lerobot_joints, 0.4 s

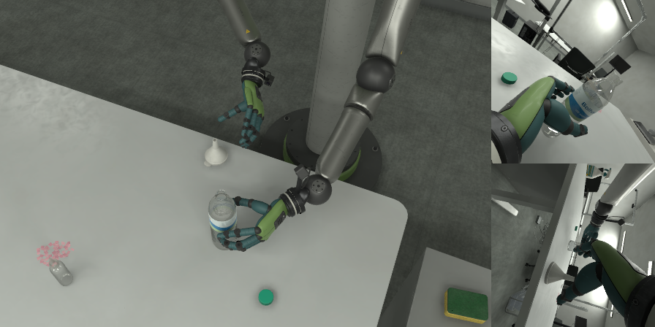R joints 52 7 -96 77 -22 -34 20, 565 167 813, 87 4 -50, -1 100 6, 96, tips 15 -12 123, 21 106 124, 4 106 125, -13 107 122, -28 104 102. L joints 33 18 13 39 108 -32 -21, 746 402 860, 70 -70 -15, -71 -70 -1, 81, tips 15 1 124, 21 -95 127, 4 -96 125, -12 -96 122, -27 -93 108. Camera 1042 894 1930, -33 -46 -83, -81 59 -1
{"right_j1.pos": 51.8, "right_j2.pos": 6.9, "right_j3.pos": -95.9, "right_j4.pos": 77.4, "right_j5.pos": -22.3, "right_j6.pos": -33.9, "right_j7.pos": 19.7, "right_grip.pos": 100, "right_thumb_x.pos": 15.0, "right_thumb_y.pos": -12.1, "right_thumb_z.pos": 123.1, "right_index_x.pos": 21.1, "right_index_y.pos": 105.7, "right_index_z.pos": 124.2, "right_middle_x.pos": 4.0, "right_middle_y.pos": 106.3, "right_middle_z.pos": 125.3, "right_ring_x.pos": -12.5, "right_ring_y.pos": 106.7, "right_ring_z.pos": 121.6, "right_little_x.pos": -28.1, "right_little_y.pos": 104.4, "right_little_z.pos": 102.2, "left_j1.pos": 33.0, "left_j2.pos": 18.4, "left_j3.pos": 13.5, "left_j4.pos": 39.3, "left_j5.pos": 107.8, "left_j6.pos": -31.6, "left_j7.pos": -21.3, "left_grip.pos": 85, "left_thumb_x.pos": 15.2, "left_thumb_y.pos": 1.3, "left_thumb_z.pos": 124.3, "left_index_x.pos": 20.5, "left_index_y.pos": -94.9, "left_index_z.pos": 127.3, "left_middle_x.pos": 4.1, "left_middle_y.pos": -95.6, "left_middle_z.pos": 125.3, "left_ring_x.pos": -12.4, "left_ring_y.pos": -96.0, "left_ring_z.pos": 121.5, "left_little_x.pos": -27.1, "left_little_y.pos": -93.4, "left_little_z.pos": 107.6}

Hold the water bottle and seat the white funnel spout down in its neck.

{"right_j1.pos": 51.1, "right_j2.pos": 5.7, "right_j3.pos": -95.0, "right_j4.pos": 73.3, "right_j5.pos": -24.0, "right_j6.pos": -31.1, "right_j7.pos": 20.7, "right_grip.pos": 100, "right_thumb_x.pos": 15.0, "right_thumb_y.pos": -9.7, "right_thumb_z.pos": 124.2, "right_index_x.pos": 21.1, "right_index_y.pos": 102.2, "right_index_z.pos": 125.4, "right_middle_x.pos": 4.0, "right_middle_y.pos": 103.3, "right_middle_z.pos": 125.3, "right_ring_x.pos": -12.5, "right_ring_y.pos": 102.8, "right_ring_z.pos": 121.7, "right_little_x.pos": -28.1, "right_little_y.pos": 102.4, "right_little_z.pos": 103.2, "left_j1.pos": 34.0, "left_j2.pos": 17.8, "left_j3.pos": 13.5, "left_j4.pos": 38.1, "left_j5.pos": 107.6, "left_j6.pos": -31.3, "left_j7.pos": -22.1, "left_grip.pos": 87, "left_thumb_x.pos": 15.3, "left_thumb_y.pos": 1.2, "left_thumb_z.pos": 125.1, "left_index_x.pos": 21.5, "left_index_y.pos": -99.1, "left_index_z.pos": 125.1, "left_middle_x.pos": 4.0, "left_middle_y.pos": -94.7, "left_middle_z.pos": 125.3, "left_ring_x.pos": -12.4, "left_ring_y.pos": -95.6, "left_ring_z.pos": 121.6, "left_little_x.pos": -27.9, "left_little_y.pos": -95.8, "left_little_z.pos": 106.3}
